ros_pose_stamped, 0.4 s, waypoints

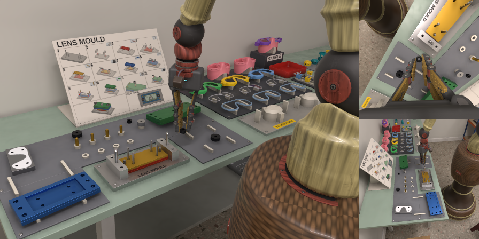R 422 -255 88, 0 -1 -100, 99 14 0, 15. Base. Camera 108 604 573, 32 -83 -46, -93 -38 4
pose: {position: {x: 0.4216, y: -0.2545, z: 0.0879}, orientation: {x: 0.657, y: 0.754, z: -0.002, w: 0.004}}
gripper: {position: 0.0154}
base: {forward: 0.0000, left: 0.0000, turn_left: 0.000}

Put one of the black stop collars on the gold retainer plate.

pose: {position: {x: 0.4530, y: -0.1948, z: 0.1144}, orientation: {x: 0.867, y: 0.498, z: -0.002, w: -0.001}}
gripper: {position: 0.0067}
base: {forward: 0.0001, left: 0.0000, turn_left: 0.000}
